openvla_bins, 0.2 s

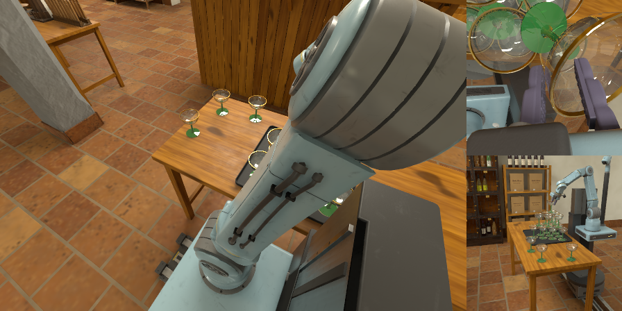R 259 -83 566, 40 58 71, 91 -28 -29, 27. Base. Camera 706, 0 -64 -76

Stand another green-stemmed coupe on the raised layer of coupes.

124 124 123 128 128 128 95 128 128 128
